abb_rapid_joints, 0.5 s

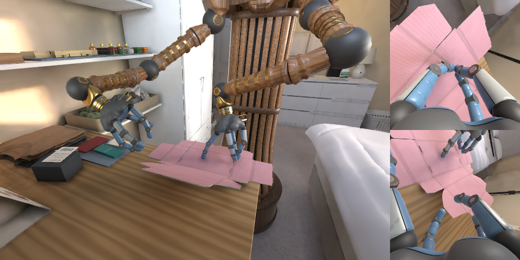R joints 52 56 -69 65 102 -98 -19, 707 -301 928, -19 76 -62, 90 39 19, 195, tips 0 -149 154, 10 0 179, 0 87 179, -52 0 179. L joints 10 75 -120 110 53 -93 26, 520 3 804, 32 33 -89, -15 94 30, 130, tips 0 9 179, 13 0 181, 1 -141 160, -13 0 181. Torso joints 379. Base. Camera 1193 98 1235, -84 -35 -42, -38 93 -1
T_ROB_R: MoveAbsJ [52.3,56.1,-68.6,64.5,102.0,-98.4,-18.6], vmax, fine, tool0;
T_ROB_R: g_MoveTo 195.4;
T_ROB_R: Set_thumb [0.0,-149.0,154.0];
T_ROB_R: Set_index [9.9,0.0,179.4];
T_ROB_R: Set_middle [0.2,87.4,179.3];
T_ROB_R: Set_ring [-52.4,0.0,178.7];
T_ROB_L: MoveAbsJ [10.1,75.5,-119.7,109.6,52.7,-93.5,25.8], vmax, fine, tool0;
T_ROB_L: g_MoveTo 130.4;
T_ROB_L: Set_thumb [0.0,9.3,179.0];
T_ROB_L: Set_index [13.4,-0.4,180.6];
T_ROB_L: Set_middle [1.3,-140.6,160.1];
T_ROB_L: Set_ring [-13.4,-0.4,180.6];
Set_torso [379.3];
Set_base [0.0,0.0,0.0];

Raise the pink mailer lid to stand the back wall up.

T_ROB_R: MoveAbsJ [53.1,54.3,-68.6,61.6,105.6,-102.0,-1.7], vmax, fine, tool0;
T_ROB_R: Set_thumb [0.0,-150.6,152.3];
T_ROB_R: Set_index [9.8,0.0,179.4];
T_ROB_R: Set_middle [0.2,87.0,179.4];
T_ROB_R: Set_ring [-52.5,0.0,178.6];
T_ROB_L: MoveAbsJ [7.2,74.9,-120.4,106.1,55.3,-96.0,24.0], vmax, fine, tool0;
T_ROB_L: g_MoveTo 115.1;
T_ROB_L: Set_index [10.1,0.0,179.2];
T_ROB_L: Set_middle [4.1,-126.6,169.1];
T_ROB_L: Set_ring [-10.1,0.0,179.2];
